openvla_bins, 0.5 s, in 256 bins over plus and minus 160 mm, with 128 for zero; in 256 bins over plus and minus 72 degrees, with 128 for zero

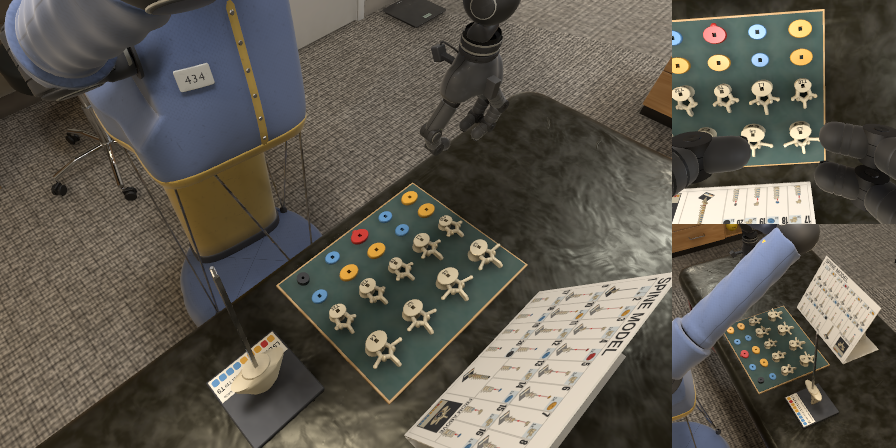R 219 -152 837, 3 61 79, 82 -47 33, 45, tips 0 -34 159, 15 33 160, -15 33 160. Base. Camera 1551, -3 -61 -79

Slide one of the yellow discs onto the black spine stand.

128 129 127 128 128 128 75 128 128 128 128 128 128 128 128 128 108 148 125
